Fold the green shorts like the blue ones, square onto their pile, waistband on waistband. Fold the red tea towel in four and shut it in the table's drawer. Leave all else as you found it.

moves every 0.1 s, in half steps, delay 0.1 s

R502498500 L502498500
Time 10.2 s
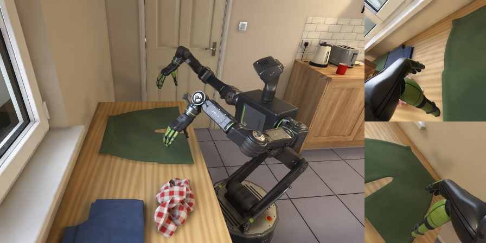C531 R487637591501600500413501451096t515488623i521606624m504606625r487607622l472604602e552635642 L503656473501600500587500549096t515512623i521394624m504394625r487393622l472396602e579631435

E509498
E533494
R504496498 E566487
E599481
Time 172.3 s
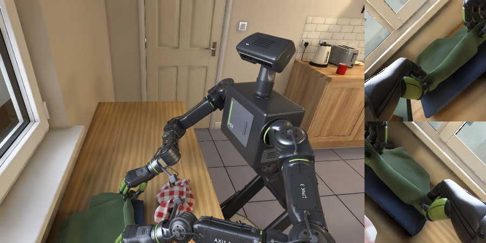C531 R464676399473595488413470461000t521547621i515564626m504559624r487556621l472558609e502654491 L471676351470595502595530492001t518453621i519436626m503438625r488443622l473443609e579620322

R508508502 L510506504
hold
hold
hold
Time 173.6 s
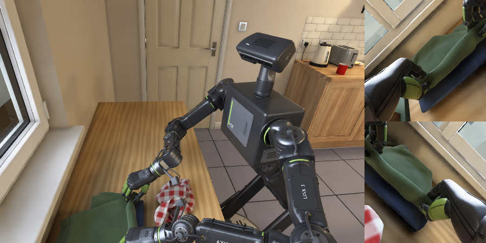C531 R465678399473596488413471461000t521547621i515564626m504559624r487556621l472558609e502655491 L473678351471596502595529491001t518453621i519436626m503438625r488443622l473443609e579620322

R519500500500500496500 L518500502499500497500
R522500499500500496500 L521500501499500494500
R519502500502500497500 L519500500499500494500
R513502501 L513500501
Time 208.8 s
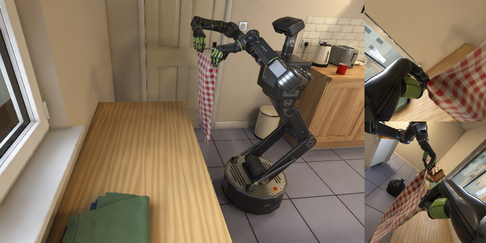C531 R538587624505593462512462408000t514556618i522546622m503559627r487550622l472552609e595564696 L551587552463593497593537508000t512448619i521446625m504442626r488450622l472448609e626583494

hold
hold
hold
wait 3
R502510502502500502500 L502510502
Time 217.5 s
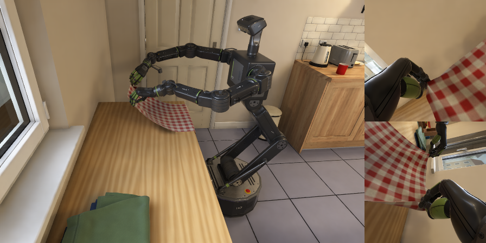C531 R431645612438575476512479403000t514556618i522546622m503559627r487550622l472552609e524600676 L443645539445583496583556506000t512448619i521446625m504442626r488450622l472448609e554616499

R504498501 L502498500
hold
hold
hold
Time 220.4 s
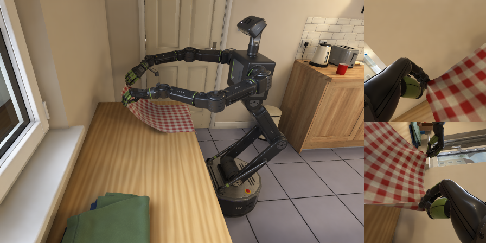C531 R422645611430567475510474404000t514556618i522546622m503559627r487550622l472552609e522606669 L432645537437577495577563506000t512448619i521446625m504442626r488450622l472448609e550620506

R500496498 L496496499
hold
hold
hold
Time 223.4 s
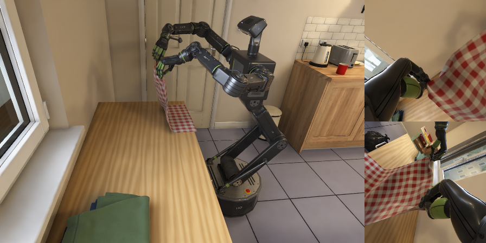C531 R473602619465591478511480403000t514556618i522546622m503559627r487549622l472552609e545565697 L484602545467594498594533505000t512447619i521446625m504442626r488450622l472448609e566588487

R558448507502500486500e524484514 L558448507502500488500
R560446507502500486500 L560448507500500488500
R560448507502500486500 L559448509500500488500t508476485
R560448507502500486500 L559446509500500488500e511460506
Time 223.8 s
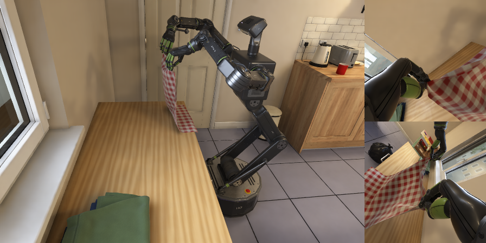C531 R486591621475595479508481402000t514556618i522546622m503559627r487549622l472552609e552560700 L497591547475597499597525505000t512447619i521446625m504442626r488450622l472448609e568581488

R560446507500500486500 L560446507500500488500
R562446508500500486500 L560448507500500488500
R562450508502498486500e515496510 L560450507500500488500
R560452507502498488500 L560452507500500488500
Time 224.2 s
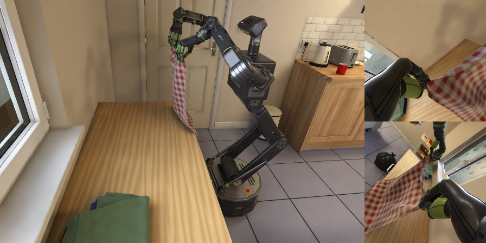C531 R500579623485597480507481402000t514556617i522546622m503559627r487549622l472552609e557557703 L510579549484599499599516505000t512447619i521446625m504441626r488450622l472448609e571573490

R560456507502500488500 L561454510500500488500e517462511
R565458508502500488500 L565458508500500490500e531452507
R569458509502500490500e518502515 L567460509500500490500e542448505
R570458507502500490500 L569460509502500490500e546448505
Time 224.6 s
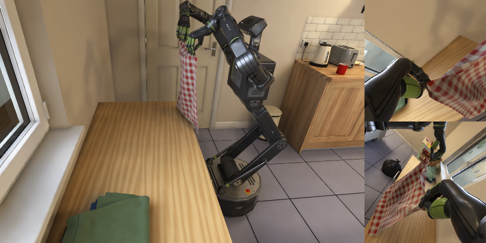C531 R514570625492598481505482402000t514556617i522546622m503559627r487549622l472552609e562556706 L524570551492600499600508505000t512447619i521446625m504441626r488450622l472448609e577563491

R567460509502500488500 L567458509502500488500e549448508
R564464508502500490500 L564464506500500490500e547454510
R548494506501500492500e510512516 L548494506499500492500e530478501
R530528503e496530524 L528528502e514504490
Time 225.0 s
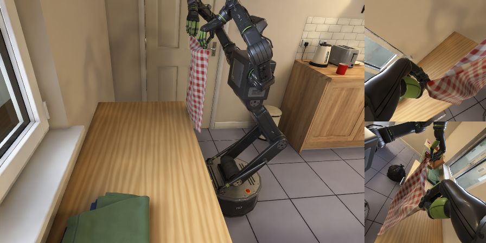C531 R527565627499598483504483402000t514556617i522546622m503559627r487549622l472552609e566556709 L538565553499600500600501505000t512447619i521446625m504441626r488450622l472448609e587554492

R510556502 L510556502
R500570498 L502572500500500498500
R500576498 L500576498
R502572498 L502572498
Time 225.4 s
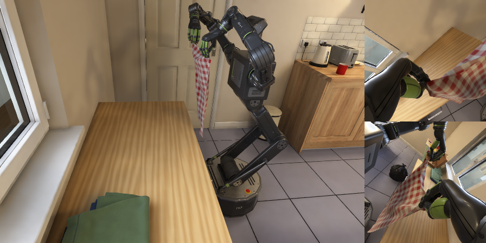C531 R528579627500599483504483402000t514556617i522546622m503559627r487549622l472552609e566564714 L539579553500600500600500505000t512447619i521446625m504441626r488450622l472448609e587560487

R502558500 L504558499
R504540501 L504540499
R504518501500500500500 L502518500
R502504500 L502504500
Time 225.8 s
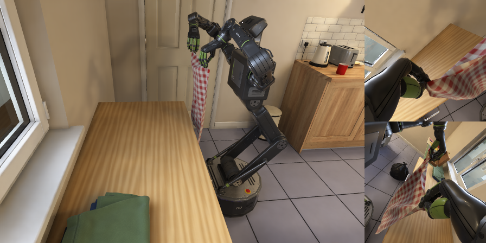C531 R529589627500598483504483402000t514556617i522546622m503559627r487549622l472552609e566569717 L539589553500600500600500505000t512447619i521446625m504441626r488450622l472448609e586564485

R502498498
hold
hold
hold
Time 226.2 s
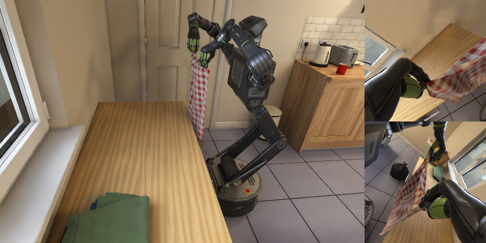C531 R529589627500599483504483402000t514556617i522546622m503559627r487549622l472552609e566569717 L539589553500600500600500505000t512447619i521446625m504441626r488450622l472448609e586564485

hold
R500498498
hold
hold
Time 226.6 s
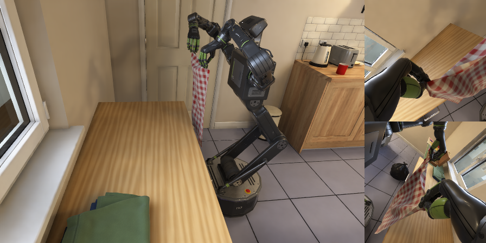C531 R528589627500599483504483402000t514556617i522546622m503559627r487549622l472552609e565569717 L539589553500600500600500505000t512447619i521446625m504441626r488450622l472448609e586564485

hold
hold
hold
hold
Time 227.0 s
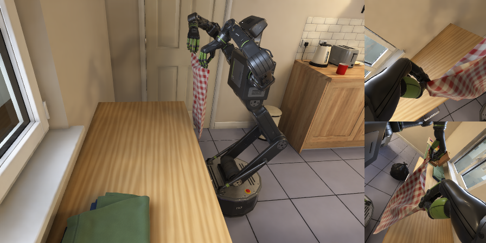C531 R528589627500599483504483402000t514556617i522546622m503559627r487549622l472552609e565569717 L539589553500600500600500505000t512447619i521446625m504441626r488450622l472448609e586564485

hold
hold
hold
hold
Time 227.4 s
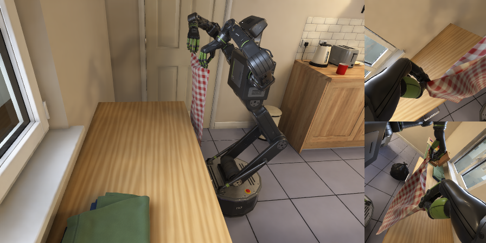C531 R528589627500599483504483402000t514556617i522546622m503559627r487549622l472552609e565569717 L539589553500600500600500505000t512447619i521446625m504441626r488450622l472448609e586564485

R492508499 L494506497500500502500
R482518497499500504500 L483516495499500504500e501506496
R470526495499500506500 L470526495501500504500
R464532494499500506500 L464532494501500506500
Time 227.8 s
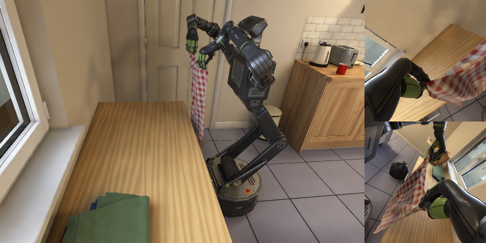C531 R524593626498598482504482402000t514556617i522546622m503559627r487549622l472552609e564570716 L535593552498600500600502505000t512447619i521446625m504441626r488450622l472448609e585566484

R461534494499500506500 L461536494499500506500
R461534494499500508500 L461534494499500508500
R461534494499500508500e485502492 L462534494499500508500
R462534494499500506500 L462534494501500508500
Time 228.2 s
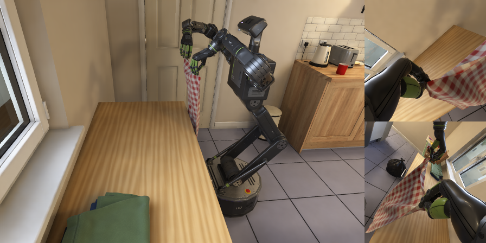C531 R515601625494598481505482402000t514556617i522546622m503559627r487549622l472552609e560571715 L525601551493600499600507505000t512447619i521446625m504441626r488450622l472448609e582570483

R462534494499500508500 L462534494501500508500
R461536494499500508500 L461536494501500508500
R459536493499500508500 L459536493501500508500
R461534494501500508500 L461534494499500508500
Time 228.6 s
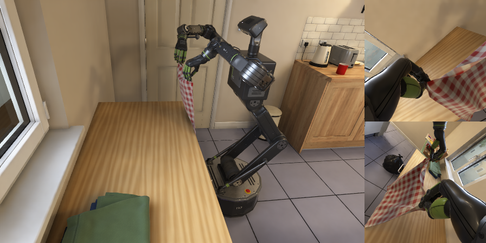C531 R505609623489597481506481402000t514556617i522546622m503559627r487549622l472552609e555573712 L516609550488599500599512505000t512447619i521446625m504441626r488450622l472448609e579576482

R460530496500500510500 L461530494499500508500e488514500
R458526495498502510500 L459526493500500510500e489512502
R457528493498500512500 L457528493500498510500
R457530493498500512500 L457530493500500510500
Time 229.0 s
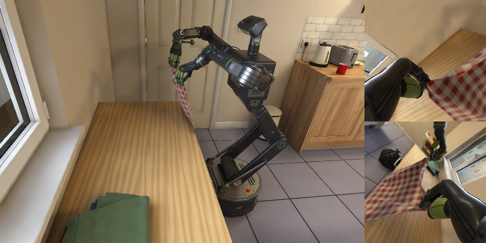C531 R495617622482596480508481402000t514556617i522546622m503559627r487549622l472552609e550575710 L505616548482598499598518506000t512447619i521446625m504441626r488450622l472448609e576579483

R455528493498500512500 L457528493500500512500
R457526493498500512500 L457528493500500512500
R457526493498500512500 L456526495498500510500
R456528495498502512500 L455526493500500510500
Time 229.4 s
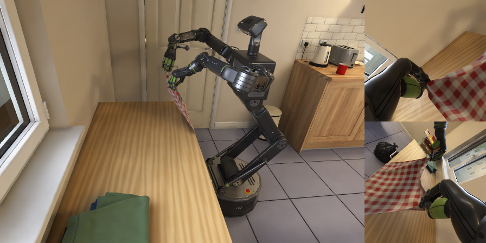C531 R484623620474594479509480402000t514556617i522546622m503559627r487549622l472552609e545579706 L495623547474597498596526505000t512447619i521446625m504441626r488450622l472448609e572584483

R456528495498500512500 L457528493500500510500
R457526493498500512500 L459528493500500510500e485520506
R459526493498500512500 L457526493500500512500e485516508
R459526493498500512500 L457526493498500512500
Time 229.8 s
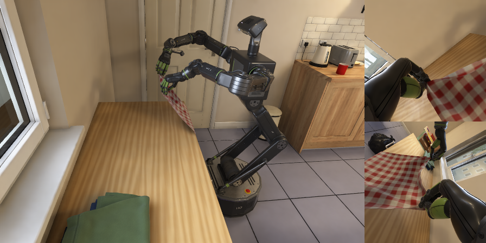C531 R474630619466591477511480403000t514556617i522546622m503559627r487549622l472552609e541583703 L484629545467594499594533505000t512447619i521446625m504441626r488450622l472448609e569589485

R455524493498502512500 L455524493498500510500
R451522492498502514500 L453522492500500510500
R453520492498504514500 L451518492500498512500
R453516492498504514500 L450516494500500512500
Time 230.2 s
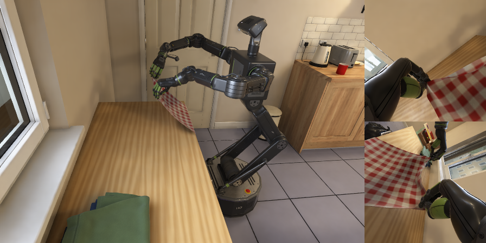C531 R462635617457587477511479403000t514556617i522546622m503559627r487549622l472552609e536588699 L473635543460592498591540505000t512447619i521446625m504441626r488450622l472448609e565594487

R452514494498504514500 L450514494500500510500e479516517
R451514492498504514500 L451514492500500510500e476516521
R451516492498504512500 L451514492500500512500e479518519
R453514492498504512500 L453516492500500512500e481524517
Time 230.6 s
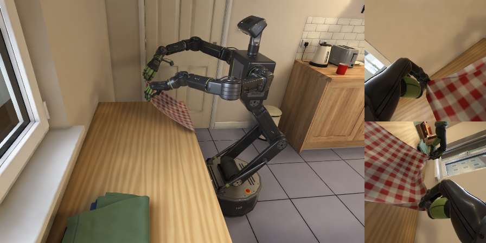C531 R450639616449583477510479403000t514556617i522546622m503559627r487549622l472552609e531593693 L461639542453588498588547505000t512447619i521446625m504441626r488450622l472448609e560597491

R453514492498504514500 L451514492500500510500
R451514492498504514500 L451514492500500510500
R451516492498504514500 L451514492498498512500
R455514493498504512500 L455514493498498512500
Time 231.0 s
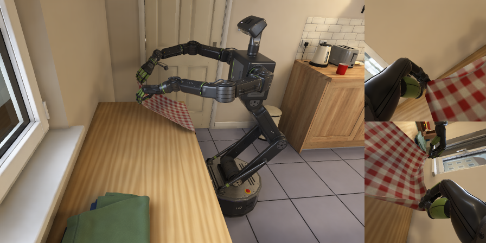C531 R439642614440577477510478403000t514556617i522546622m503559627r487549622l472552609e527600686 L449643540447585497584553504000t512447619i521446625m504441626r488450622l472448609e556603496

R464510494496504510500 L462510494501500508500
R476506496497504508500 L474506496501500506500
R490502498499502506500 L490500498
hold
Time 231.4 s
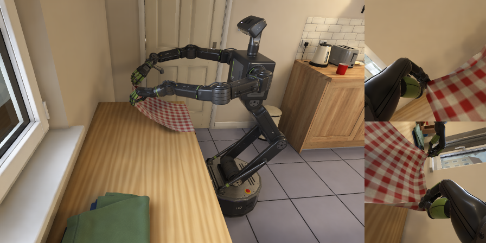C531 R432645613436573477509477403000t514556617i522546622m503559627r487549622l472552609e525604681 L442645539443582497582557504000t512447619i521446625m504441626r488450622l472448609e553607499

hold
hold
R502498500
hold
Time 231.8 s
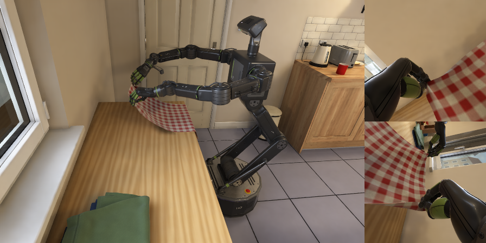C531 R432644613435573477509477403000t514556617i522546622m503559627r487549622l472552609e525604681 L443644539443582497582557505000t512447619i521446625m504441626r488450622l472448609e553607499

hold
hold
L502496500
hold
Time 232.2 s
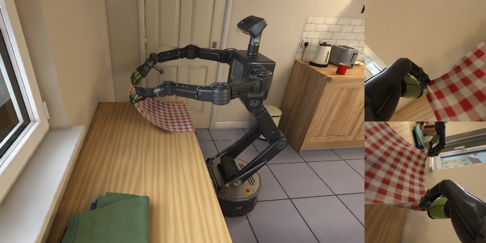C531 R432645613436573477509477403000t514556617i522546622m503559627r487549622l472552609e525604681 L443644539443582497582557505000t512447619i521446625m504441626r488450622l472448609e553607499

hold
hold
hold
hold
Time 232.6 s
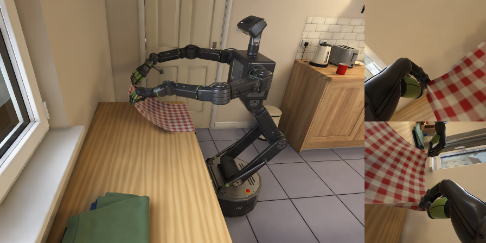C531 R432645613436573477509477403000t514556617i522546622m503559627r487549622l472552609e525604681 L442644539443582497582557505000t512447619i521446625m504441626r488450622l472448609e553607499

hold
hold
hold
hold
hold
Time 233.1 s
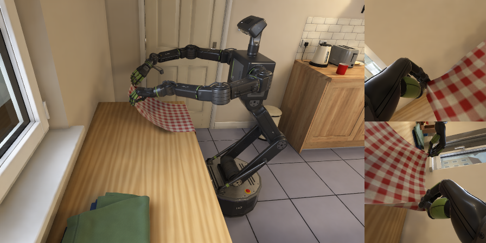C531 R432645613436573477509477403000t514556617i522546622m503559627r487549622l472552609e525604681 L442644539443582497582557504000t512447619i521446625m504441626r488450622l472448609e553607499

hold
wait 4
L500498500
R500496500 L498498500
R496498499 L496498499
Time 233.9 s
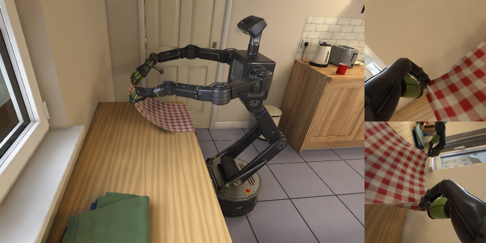C531 R432645613436573477509477403000t514556617i522546622m503559627r487549622l472552609e525604681 L442644539443582497582557505000t512447619i521446625m504441626r488450622l472448609e553607499

R496498497 L494498499e494492509
R496498497 L492498499e492496511
R496496499 L492496497e494498509
R498498500 L494500497e497504508
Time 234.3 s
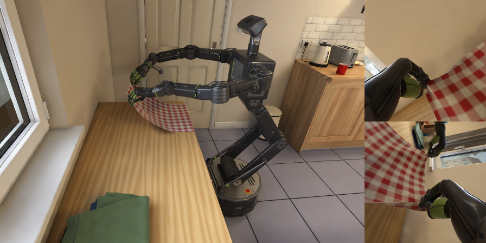C531 R430645613436573477509477403000t514556617i522546622m503559627r487549622l472552609e524605679 L440645539443582497582557504000t512447619i521446625m504441626r488450622l472448609e552606501

R496492497 L494492499e494498509
L496502499e497504508
R500496500 L496496499e492502509
hold
